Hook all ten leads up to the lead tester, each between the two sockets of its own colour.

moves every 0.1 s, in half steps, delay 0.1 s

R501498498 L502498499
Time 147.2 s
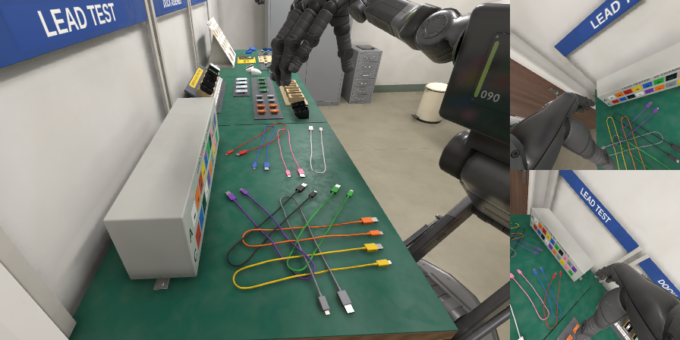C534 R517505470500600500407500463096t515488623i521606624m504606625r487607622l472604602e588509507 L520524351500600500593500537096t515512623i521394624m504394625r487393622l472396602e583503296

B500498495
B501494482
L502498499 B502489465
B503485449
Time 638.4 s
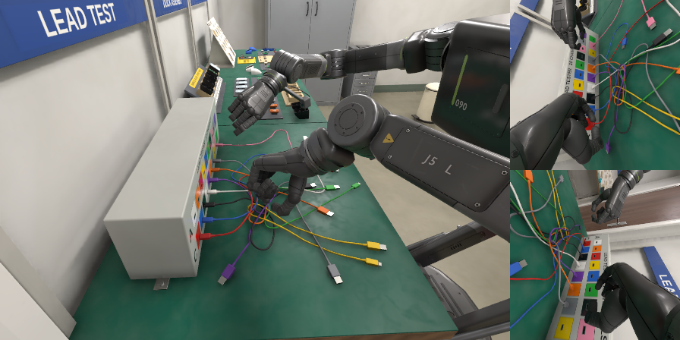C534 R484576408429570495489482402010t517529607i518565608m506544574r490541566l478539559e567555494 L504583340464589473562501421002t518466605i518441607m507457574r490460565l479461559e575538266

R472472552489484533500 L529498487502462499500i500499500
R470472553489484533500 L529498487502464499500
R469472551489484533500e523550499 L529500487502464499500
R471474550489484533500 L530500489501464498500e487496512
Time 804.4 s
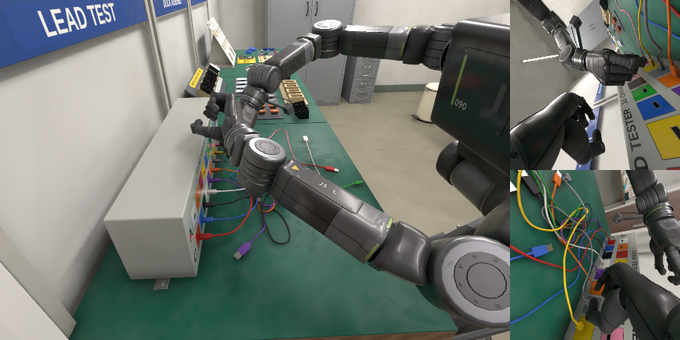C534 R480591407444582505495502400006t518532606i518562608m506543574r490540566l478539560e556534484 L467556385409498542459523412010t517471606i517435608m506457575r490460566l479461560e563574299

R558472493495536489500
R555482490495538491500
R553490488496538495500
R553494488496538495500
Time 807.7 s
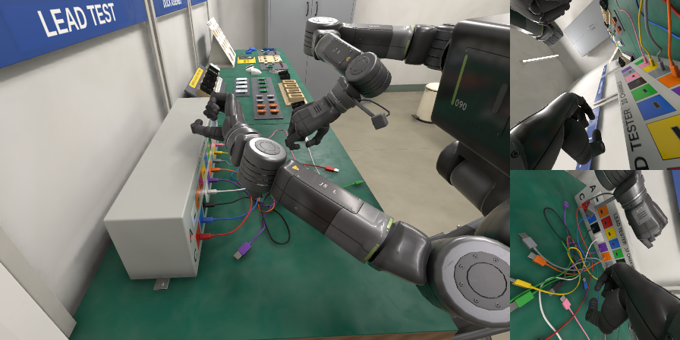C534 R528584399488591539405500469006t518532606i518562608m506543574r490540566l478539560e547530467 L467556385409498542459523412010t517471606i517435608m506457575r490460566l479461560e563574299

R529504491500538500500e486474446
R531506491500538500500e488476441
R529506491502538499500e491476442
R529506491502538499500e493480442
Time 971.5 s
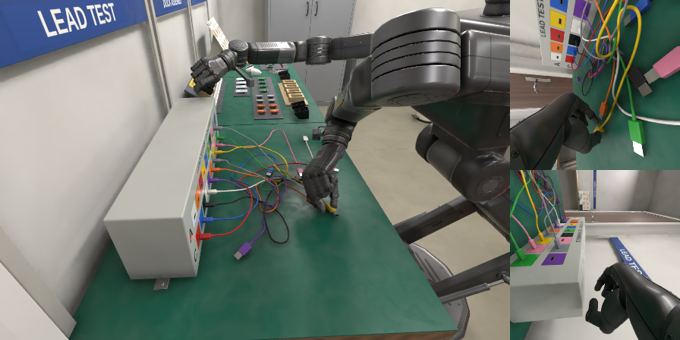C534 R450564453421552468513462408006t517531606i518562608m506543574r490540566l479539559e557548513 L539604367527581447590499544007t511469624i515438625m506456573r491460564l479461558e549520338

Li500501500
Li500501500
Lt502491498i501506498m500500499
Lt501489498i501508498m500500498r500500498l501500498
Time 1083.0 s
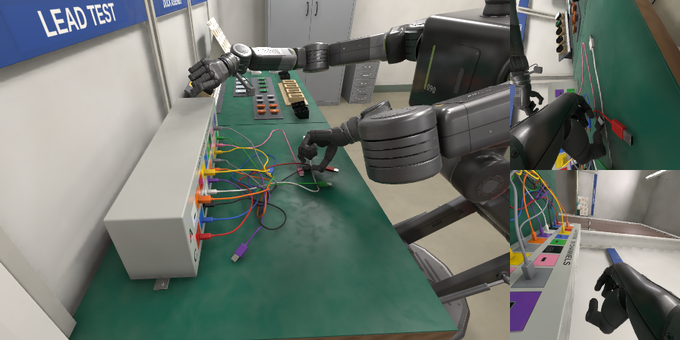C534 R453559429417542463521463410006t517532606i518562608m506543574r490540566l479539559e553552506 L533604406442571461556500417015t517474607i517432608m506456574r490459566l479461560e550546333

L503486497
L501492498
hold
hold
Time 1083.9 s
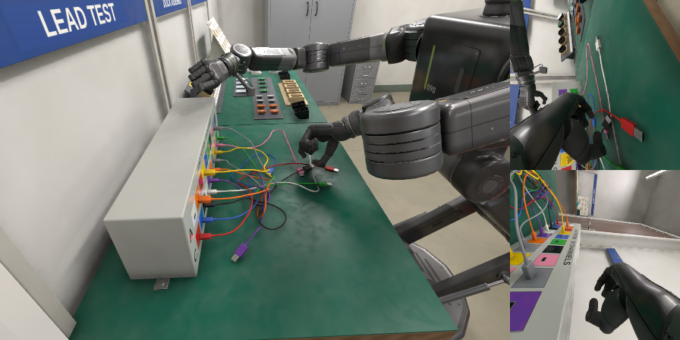C534 R453559429417542463521463410006t517532606i518562608m506543574r490540566l479539559e553552506 L533599406442571461556500417015t517474607i517432608m506456574r490459566l479461560e550543333

L503486497
hold
hold
hold
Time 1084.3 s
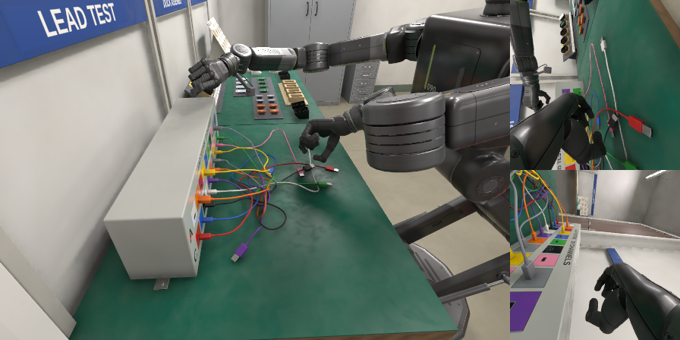C534 R453559429417542463521462410006t517532606i518562608m506543574r490540566l479539559e553552506 L533596406442571461556500417015t517474607i517432608m506456574r490459566l479461560e549541332

hold
Lt500503504i499497506
Lt501512513i498485515
Lt501526517i498472516
Lt499531512i500469508
L502498499t499525503
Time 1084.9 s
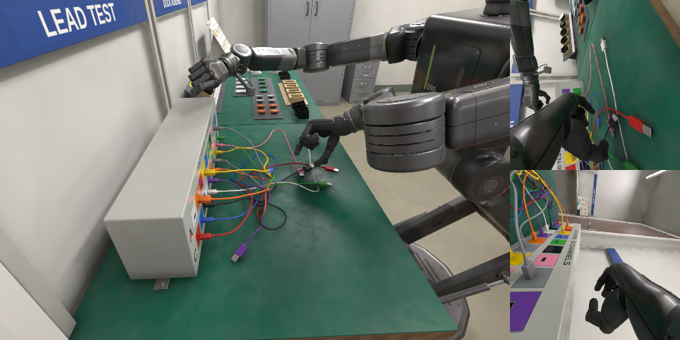C534 R453559429417542463521463410006t517532606i518562608m506543574r490540566l479539559e553552506 L533596406442571461556500417046t518493623i515408625m506456574r490459566l479461560e549541332

Lt497513499
hold
hold
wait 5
L500496500500490500500t500494501i499507501
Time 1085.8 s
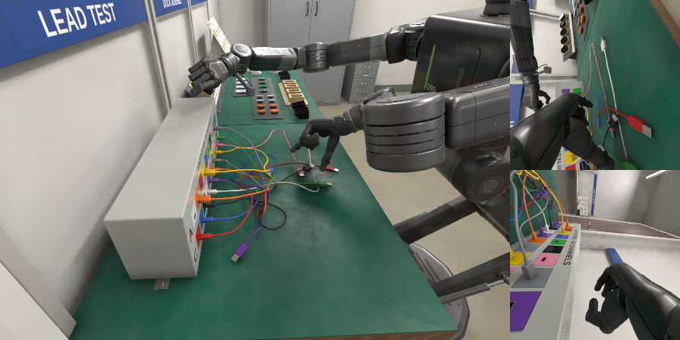C534 R453559429417542463521463410006t517532606i518562608m506543574r490540566l479539559e553552506 L533596406442571461556500417071t515512623i516395624m506456574r490459566l479461560e549541333

L500496500502480499500t500488501i499513501
L500496500504472499500t500485501i500516501
L500494500504468499500t500487500i500513500
L500494500504464501500t500488500i500513500
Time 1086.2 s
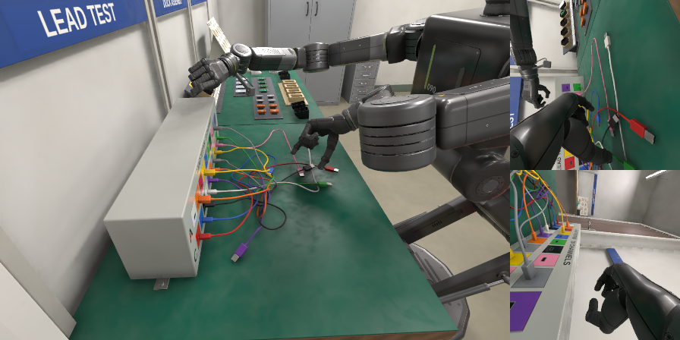C534 R453559429417542463521463410006t517532606i518562608m506543574r490540566l479539559e553552506 L533596406447572455565501424053t515500624i515408625m506456574r490459566l479461560e549543336

L500494500502462501500t500487500i500513500e492516544
L499494498502462499500t500487500i500512500
L498492501504462499500t500489500i500512500
L498494499504462499500t500491500i500510500e494490542
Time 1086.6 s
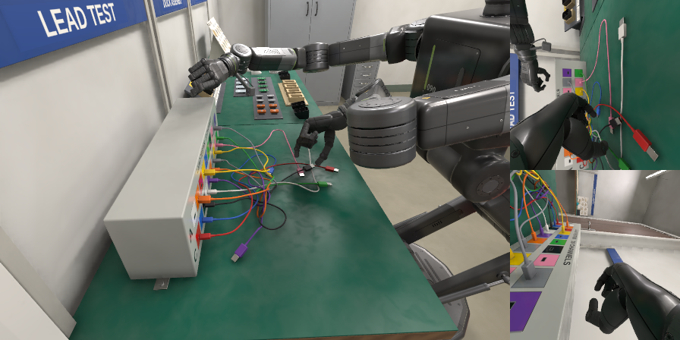C534 R453559429417542463521463410006t517532606i518562608m506543574r490540566l479539559e553552506 L533595406460574445582502443029t515485624i515424625m506456574r490459566l479461560e547546344

L499494498504462501500t500491500i500505500e489450547
L499492498502462501500t500497499i500505499e490430551
L498492501504462501500t502479494i504523493m500500498r500500498l500500498e494434548
L498494501504462499500t500498500i500501500m499500500r500501500l500501500e498446542
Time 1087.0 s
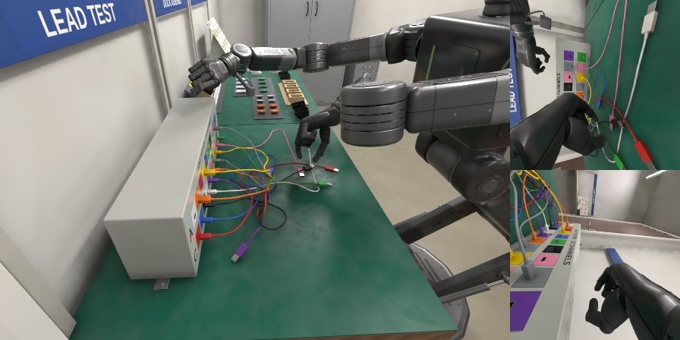C534 R453559429417542463521463410006t517532606i518562608m506543574r490540566l479539559e553552506 L533594406476575439594503466015t515474624i515433625m507456574r490459566l479461560e546540353

L499494498504462499500t501489498i501508498m500500499r500500499l500500499e501458537
L499492498504462499500t499508502i497488503m500500501r500500501l500500501e502464535
L499494498504462499500t499506502e503470530
L498492499504462499500e504474526
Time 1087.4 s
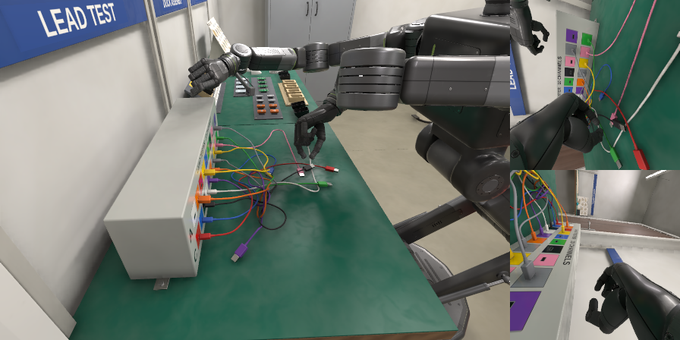C534 R453559429417542463521462410006t517532606i518562608m506543574r490540566l479539559e553552506 L533593406493577437600503492000t516465622i517443623m506456573r490460565l479461559e546531361

L498492501504462501500e504478526
L500494500504462501500e504482526
L500494500504462499500e504482522
L499492498504464499500e505484515
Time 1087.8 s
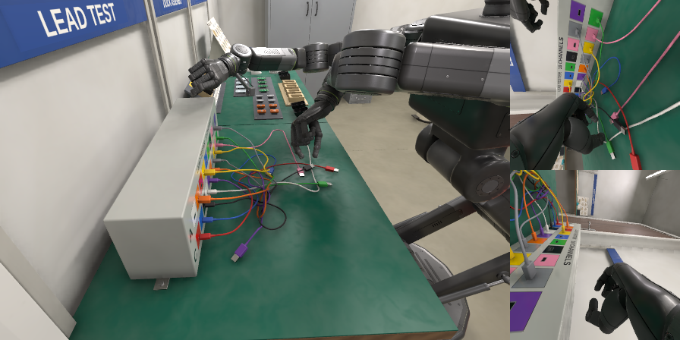C534 R453559429417542463521463410006t517532606i518562608m506543574r490540566l479539559e553553506 L533593406510579439598503519012t515472625i515435625m506456574r490460566l479461560e547526367

L499494498504464499500e505486515
L499496498504462501500e504488513
L498496499504462501500e504490513
L499496498506462500500e503492510
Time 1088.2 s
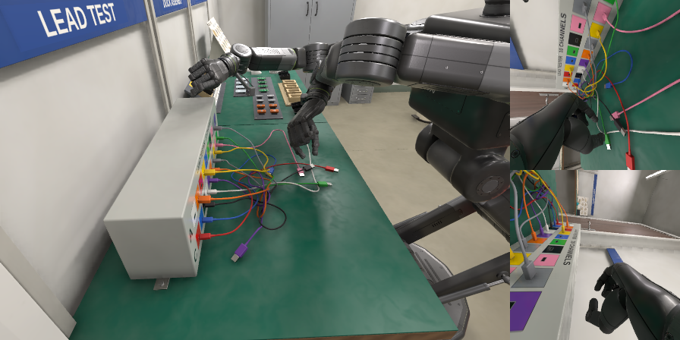C534 R453559429417542463521462410006t517532606i518562608m506543574r490540566l479539559e553552506 L533592406525580446590501543012t515472625i515435625m506456574r490460566l479461560e547523370

L501498496506462498500
L500500494504462499500e502500506
L500502494504462501500
L501500496504462501500e501498504
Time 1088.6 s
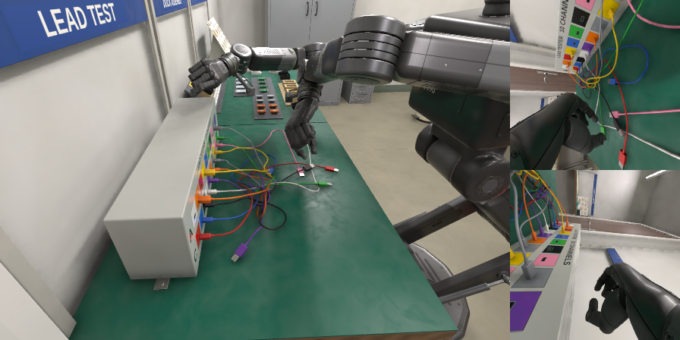C534 R453559429417542463521463410006t517532606i518562608m506543574r490540566l479539559e553552506 L534592406539582457575499566012t515472625i515435625m506456574r490460566l479461560e548523371

L501502496504462501500
L500500494504462501500e499502502
L500502494506464500500
L500502494506464500500e498504492
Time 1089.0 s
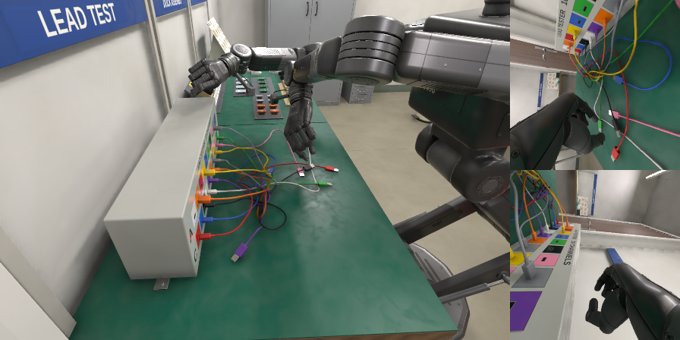C534 R453559429417542463521462410006t517532606i518562608m506543574r490540566l479539559e553552506 L534593406548583471556497583012t515472625i515435625m506456574r490460566l479461560e548523371

L500502494506462498500
L500500494504462499500
L501502496504462501500
L503502495504462501500
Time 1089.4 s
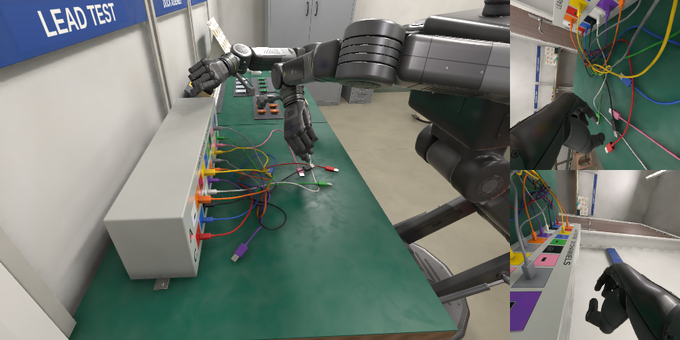C534 R453559429417542463521463410006t517532606i518562608m506543574r490540566l479539559e553552506 L534593406554583487533493594012t515472625i515435625m506456574r490460566l479461560e547524369

L503502495504462501500
L500502494506462500500
L500502494506464500500
L500500494506462498500
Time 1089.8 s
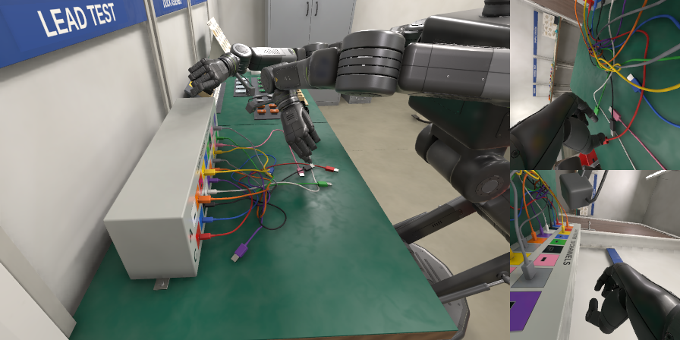C534 R453559429417542463521463410006t517532606i518562608m506543574r490540566l479539559e553552506 L534594406555584502510491599012t515472625i515435625m506456574r490460566l479461560e546527365

L503500495504462499500
L503502495504462499500
L503502495504464501500e499494477
L501502496504462501500e501484477
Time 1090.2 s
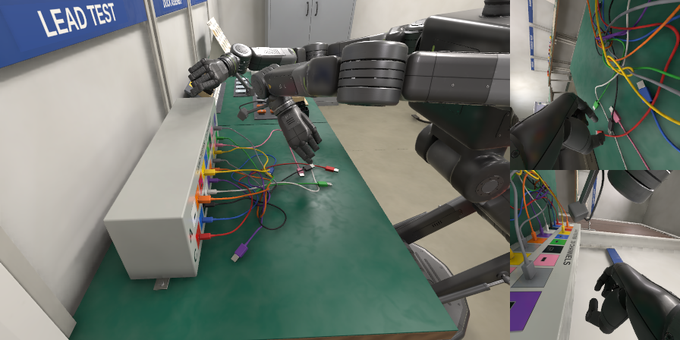C534 R453559429417542463521462410006t517532606i518562608m506543574r490540566l479539559e553552506 L533595406552583521481488597012t515472625i515435625m506456574r490460566l479461560e546530359

L500500494504462501500
L500502494506464500500
L500500494506468500500
L501500496504480499500
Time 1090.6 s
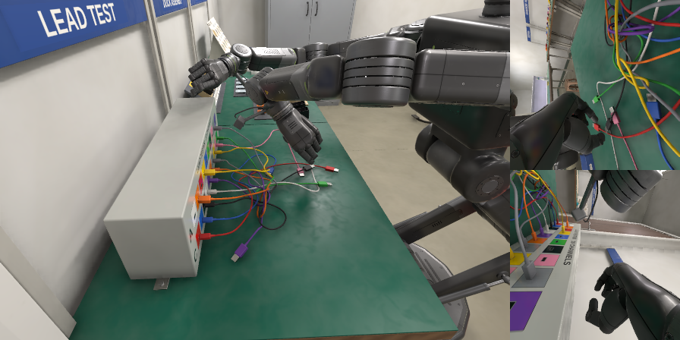C534 R453559429417542463521462410006t517532606i518562608m506543574r490540566l479539559e553552506 L533596406544582536457484589012t515472625i515435625m506456574r490460566l479461560e546528353

hold
hold
hold
L504498499
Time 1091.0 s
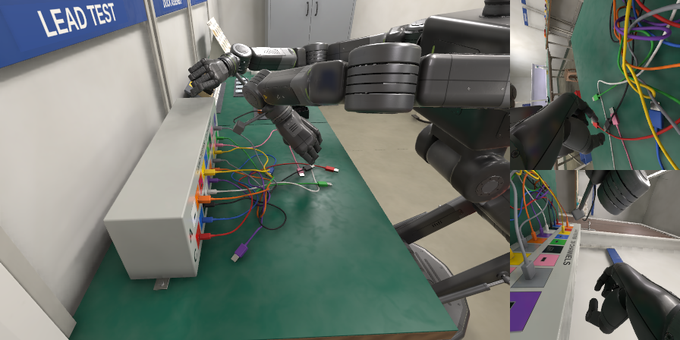C534 R453559429417542463521462410006t517532606i518562608m506543574r490540566l479539559e553552506 L532596406541581541449483584012t515472625i515435625m506456574r490460566l479461560e546528350

L503498497500496500500
L503498497501490502500
L501502498502490501500
L501508498
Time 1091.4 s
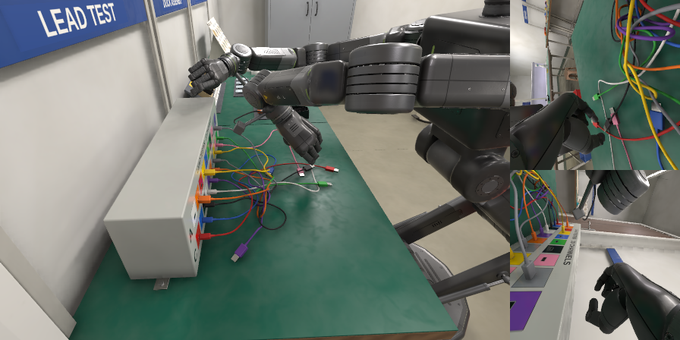C534 R453559429417542463521462410006t517532606i518562608m506543574r490540566l479539559e553552506 L533596406540582542447483583012t515472625i515435625m506456574r490460566l479461560e546529349

L501512498
L502514499
L502512499
L502512499e500502508
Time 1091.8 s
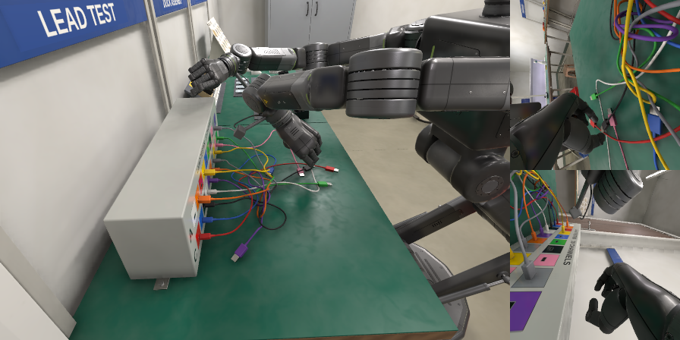C534 R453559429417542463521462410006t517532606i518562608m506543574r490540566l479539559e553552506 L532598406539581544445482582012t515472625i515435625m506456574r490460566l479461560e546530348

L501510498
hold
hold
hold
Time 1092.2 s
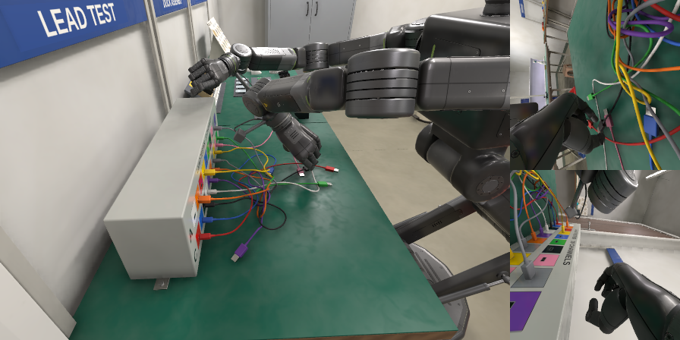C534 R453559429417542463521462410006t517532606i518562608m506543574r490540566l479539559e553552506 L532600406539581544445482582012t515472625i515435625m506456574r490460566l479461560e546530349

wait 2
L508506498501502502500
L510514497502504501500
L508516498
L503510497
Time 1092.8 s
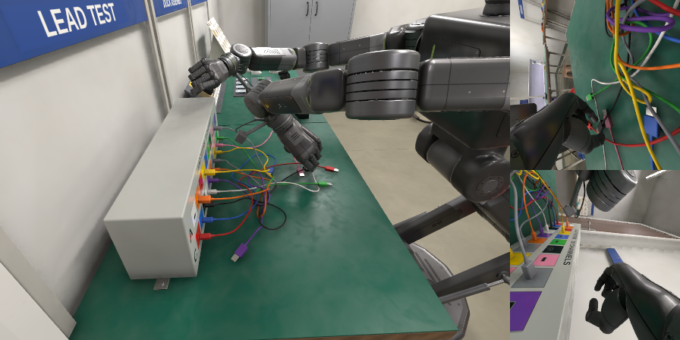C534 R453559429417542463521462410006t517532606i518562608m506543574r490540566l479539559e553552506 L533602406539581543446482582012t515472625i515435625m506456574r490460566l479461560e546531349

L502506499
hold
L502504499501500502500
hold
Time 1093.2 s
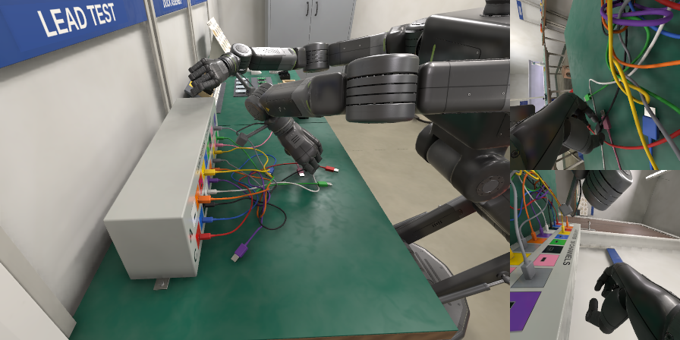C534 R453559429417542463521463410006t517532606i518562608m506543574r490540566l479539559e553552506 L533603406539581544446482582012t515472625i515435625m506456574r490460566l479461560e546532349

hold
Lt500495500i500501501
Lt500493500i500503501
Lt500493499i500504500
Lt500494500i501506500
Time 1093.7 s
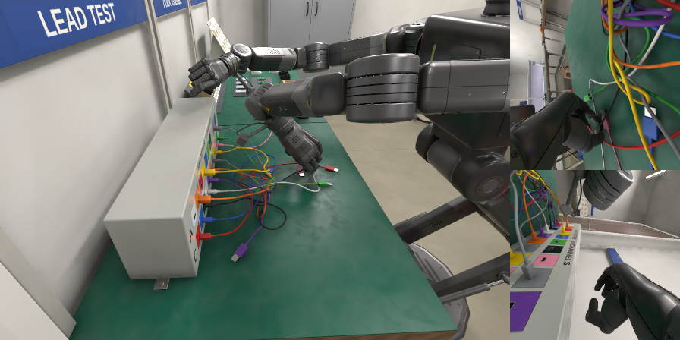C534 R453559429417542463521463410006t517532606i518562608m506543574r490540566l479539559e553552506 L533603405539581544447481583008t515469625i515436626m506456574r490460566l479461560e546532349

Lt500495500i501507500
Lt501494498i502508498
Lt502481493i504521493m500500497r500500498l500500498
Lt503470487i506531486r500500497l501500497
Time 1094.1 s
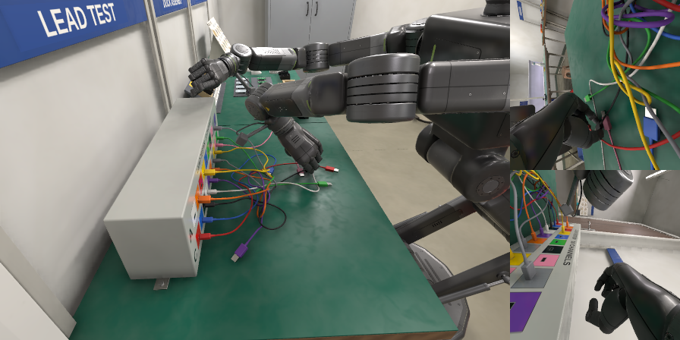C534 R453559429417542463521463410006t517532606i518562608m506543574r490540566l479539559e553552506 L534603405539581543447482583003t515465625i515438627m506456574r490460566l479461560e546532349

Lt503470487i506533485m500500497
Lm500500497r500500497l501499497
Lm500500497r500500497
Lm500500497l500500498
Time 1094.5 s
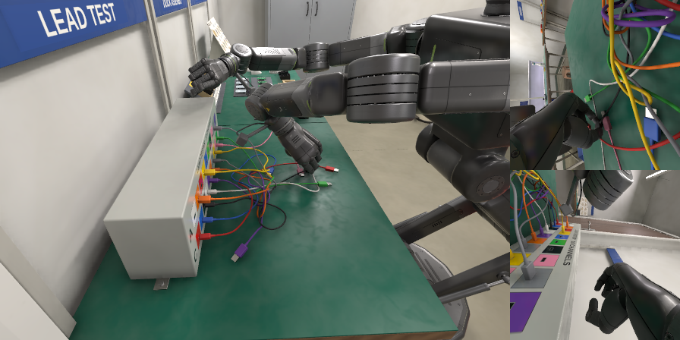C534 R453559429417542463521463410006t517532606i518562608m506543574r490540566l479539559e553552506 L534603405539581543447482583000t515462624i515438626m506456571r490460562l479461556e546532349

Lm500500497r500500497l500500498
hold
Lm500500497r500499497l500499498
L501500502
L501496502m500500497l500499498
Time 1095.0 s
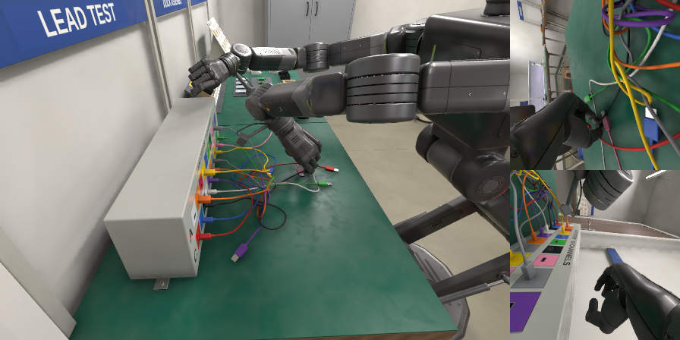C534 R453559429417542463521463410006t517532606i518562608m506543574r490540566l479539559e553552506 L534603405539581543447482583001t515462624i515438626m507456566r491459558l479460553e546532349

L501490502r499499499
L502480501
L502472499
L503472497m500499499r500499499l500499499
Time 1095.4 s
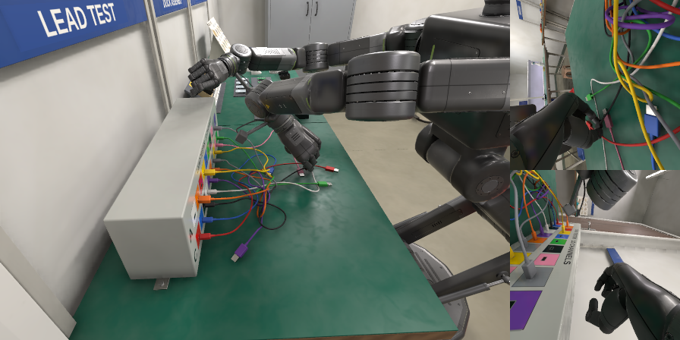C534 R453559429417542463521462410006t517532606i518562608m506543574r490540566l479539559e553552506 L533601406539581544447481582001t515463624i516438626m507456563r490458557l478459551e546531348

L501482498
L501492498
hold
hold
hold
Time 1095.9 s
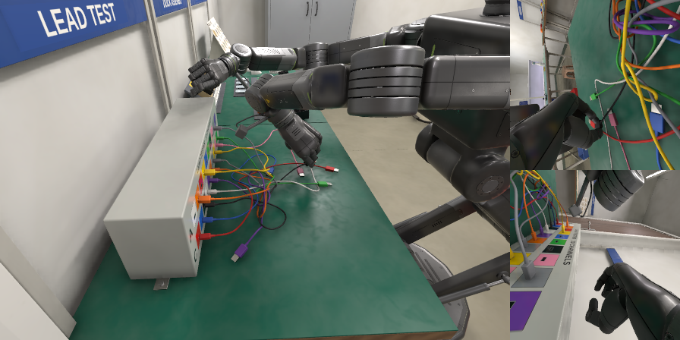C534 R453559429417542463521462410006t517532606i518562608m506543574r490540566l479539559e553552506 L533598406539581544447481582001t515463624i516438626m507455563r490457556l478458550e546529348

L505496494498506499500t504473488i505530487
L505496488493512498500t503475489i504529488
L506496486491516497500t503476490i504528489
L506496486491516497500t503477491i504527489
L506496486493516496500i502526489
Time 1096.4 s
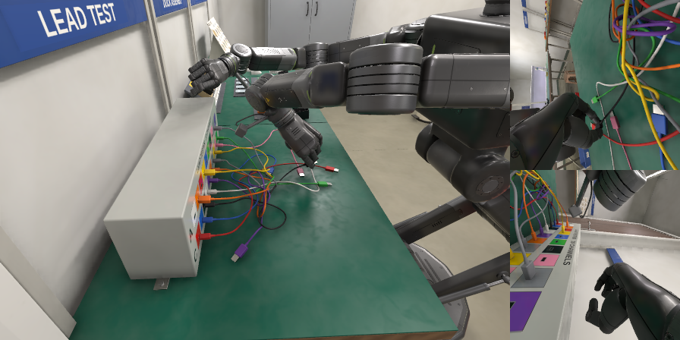C534 R453559429417542463521463410006t517532606i518562608m506543574r490540566l479539559e553552506 L534598404542582538452485586001t514463624i518438627m507455563r490457556l478458550e546529349

L506496486493516496500
L506498486493516496500t504477491i504525490e499492519
L506498486491516497500e501486523
L506498486491516497500e501484525
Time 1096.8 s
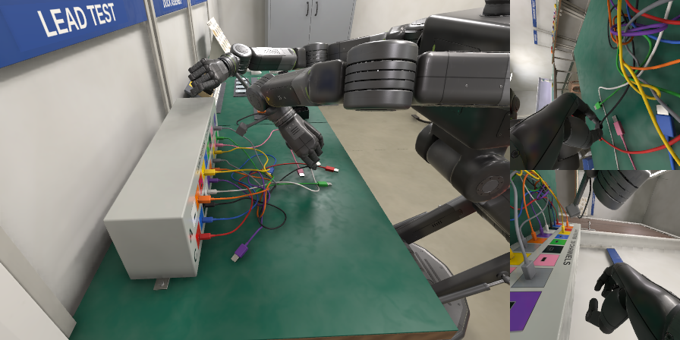C534 R453559429417542463521462410006t517532606i518562608m506543574r490540566l479539559e553552506 L535597401549583529461491592001t514463625i519439627m507455562r490457556l478458550e546528352

L506496486491514497500t509479492i491521490e502488520
L508498485493514498500t509485494i489515493e501490516
L508500485493514498500t504496498i497504498e501498510
L508500485493514498500t505513506i497489505m500502512r500502510l501503509
